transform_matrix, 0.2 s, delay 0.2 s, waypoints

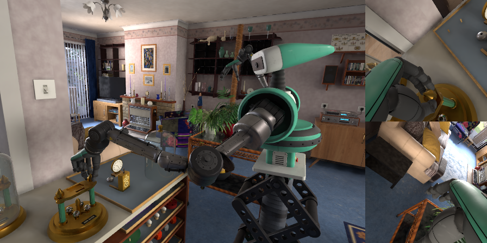R 379 -426 1323, -1 -1 -100, 100 -1 -1, 96, tips 15 -12 123, 21 106 124, 4 106 125, -13 107 122, -28 104 102. L 552 547 961, 0 1 -100, -100 6 0, 14, tips 16 -32 124, 24 -61 125, 6 -61 125, -10 -40 59, -21 -40 54. Base. Camera -65 957 1332, 49 -84 -22, -86 -51 4
right matrix: 0.012 1.000 -0.005 0.379 1.000 -0.012 -0.010 -0.426 -0.010 -0.005 -1.000 1.323; gripper: 0.096; thumb: 0.015 -0.012 0.123; index: 0.021 0.106 0.124; middle: 0.004 0.106 0.125; ring: -0.013 0.107 0.122; little: -0.028 0.104 0.102
left matrix: -0.058 -0.998 -0.003 0.552 -0.998 0.058 0.008 0.547 -0.008 0.004 -1.000 0.961; gripper: 0.014; thumb: 0.016 -0.032 0.124; index: 0.024 -0.061 0.125; middle: 0.006 -0.061 0.125; ring: -0.010 -0.040 0.059; little: -0.021 -0.040 0.054
base: 0.000 0.000 0.000

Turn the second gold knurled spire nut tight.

right matrix: 0.025 1.000 0.000 0.380 1.000 -0.025 -0.008 -0.426 -0.008 0.000 -1.000 1.323
left matrix: -0.634 -0.774 0.004 0.553 -0.774 0.634 0.000 0.546 -0.003 -0.003 -1.000 0.962; gripper: 0.016; thumb: 0.016 -0.031 0.124; middle: 0.006 -0.063 0.125; ring: -0.010 -0.040 0.060; little: -0.021 -0.041 0.053
base: 0.000 0.000 0.001
